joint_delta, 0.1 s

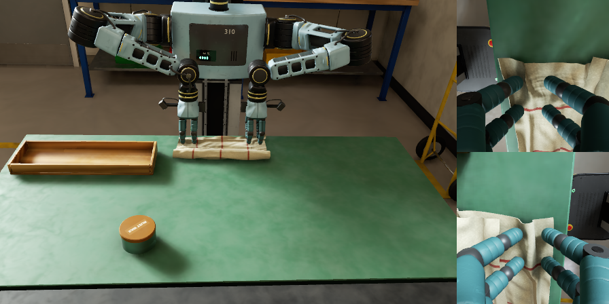R joints 111 36 -119 133 87 -67 -85, 334 -95 16, 9 0 -100, -100 1 -9, 19, tips 19 -18 131, 19 17 131, -19 17 131, -19 -18 131. L joints 101 46 -110 136 -100 76 91, 332 119 17, 9 0 -100, 100 0 9, 21, tips 19 19 131, 19 -18 131, -19 -18 131, -19 19 131. Torso joints 655. Base. Camera 1448 -42 706, -83 6 -56, 4 100 4

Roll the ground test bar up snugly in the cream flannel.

R485501506471549497455502i500503501m500502501r500500500 L498492499462555496458501t500500500i500499500m500498501r500500500 T501 B500500500
